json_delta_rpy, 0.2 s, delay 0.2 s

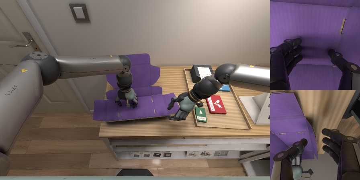R 447 -191 891, -4 45 -89, -99 -11 -1, 35, tips 0 -27 145, 23 24 147, 0 25 147, -23 25 146. L 543 47 820, 0 -1 -100, -10 100 -1, 61, tips 0 40 145, 23 -38 147, 0 -39 147, -23 -38 147. Base. Head 0 53. Camera 127 -2 1507, 60 0 -80, 0 -100 0

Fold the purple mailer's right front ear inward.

{"right": {"position": {"x": 0.2, "y": 0.7, "z": 0.1}, "rotation": {"roll": 0.1, "pitch": 0.1, "yaw": -0.2}}, "left": {"grip": 0.51, "middle": {"middle_x": 0.0, "middle_y": 1.0, "middle_z": -0.8}}}
